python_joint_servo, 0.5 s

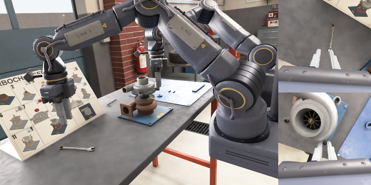R joints -10 50 45 88 132 -77 41, 429 49 137, 0 0 -100, 46 -89 0, 13. L joints -5 45 -63 65 26 75 -21, 509 480 138, 0 -1 -100, 43 -90 1, 22. Torso joints 516. Base. Camera -55 775 394, 61 -73 -32, -78 -61 -10
right.servo_j([-0.167, 0.872, 0.784, 1.538, 2.308, -1.342, 0.714])
right.gripper.move(0.013)
left.servo_j([-0.095, 0.789, -1.094, 1.141, 0.451, 1.310, -0.367])
left.gripper.move(0.022)
torso.move(0.516)
base.move(0.000, 0.000, 0.000)

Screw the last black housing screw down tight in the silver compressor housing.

right.servo_j([-0.060, 0.973, 0.979, 1.524, 2.160, -1.454, -0.349])
right.gripper.move(0.006)
left.servo_j([-0.095, 0.789, -1.094, 1.143, 0.451, 1.308, -0.367])
torso.move(0.517)
